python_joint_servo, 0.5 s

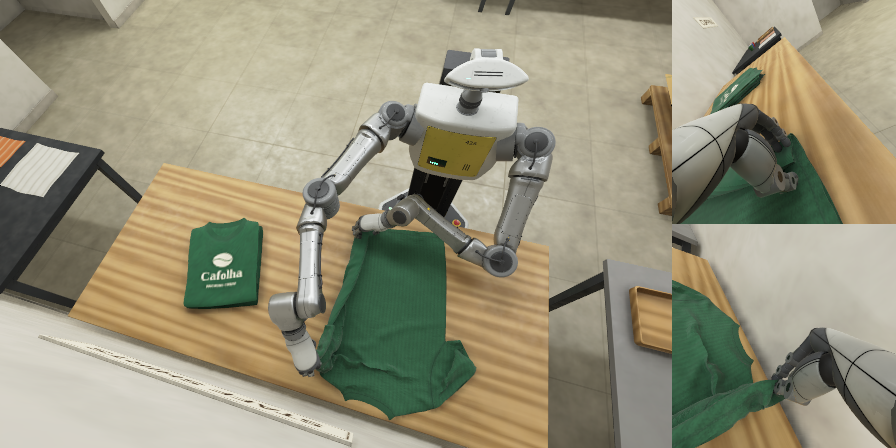R joints 82 41 -63 43 99 -55 -22, 890 -274 163, 7 5 -100, 81 58 9, 0, tips 17 43 134, 26 55 136, 3 51 134, -11 50 131. L joints 63 10 -79 118 39 -67 39, 371 -237 26, 1 -5 -100, -18 98 -5, 40, tips 14 -23 134, 25 -79 135, 6 -80 135, -12 -80 131. Torso joints 641. Base. Camera 939 -128 1220, -42 -18 -89, -28 96 -6
right.servo_j([1.424, 0.719, -1.103, 0.756, 1.719, -0.963, -0.385])
right.gripper.move(0.000)
right.move_thumb(0.017, 0.043, 0.134)
right.move_index(0.026, 0.055, 0.136)
right.move_middle(0.003, 0.051, 0.134)
right.move_ring(-0.011, 0.050, 0.131)
left.servo_j([1.096, 0.183, -1.376, 2.068, 0.674, -1.169, 0.688])
left.gripper.move(0.040)
left.move_thumb(0.014, -0.023, 0.134)
left.move_index(0.025, -0.079, 0.135)
left.move_middle(0.006, -0.080, 0.135)
left.move_ring(-0.012, -0.080, 0.131)
torso.move(0.641)
base.move(0.000, 0.000, 0.000)

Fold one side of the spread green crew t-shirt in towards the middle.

right.servo_j([1.424, 0.719, -1.102, 0.755, 1.720, -0.964, -0.385])
right.move_thumb(0.023, 0.085, 0.111)
right.move_index(0.018, 0.028, 0.122)
right.move_middle(0.006, 0.042, 0.128)
right.move_ring(-0.011, 0.051, 0.131)
left.servo_j([1.095, 0.184, -1.376, 2.068, 0.671, -1.169, 0.689])
left.gripper.move(0.031)
left.move_thumb(0.015, -0.027, 0.134)
left.move_index(0.025, -0.075, 0.135)
left.move_middle(0.006, -0.075, 0.135)
left.move_ring(-0.012, -0.076, 0.131)
